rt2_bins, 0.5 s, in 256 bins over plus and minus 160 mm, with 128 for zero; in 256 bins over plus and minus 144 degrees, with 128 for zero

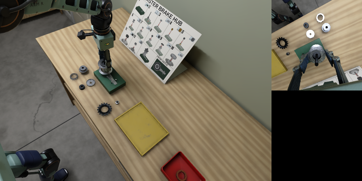R 593 190 962, 0 1 -100, 21 98 0, 67. Base. Camera 317 -296 1573, 40 37 -84, 77 -64 8

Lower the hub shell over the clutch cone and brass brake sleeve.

0 128 128 126 128 128 155 149 128 128 128
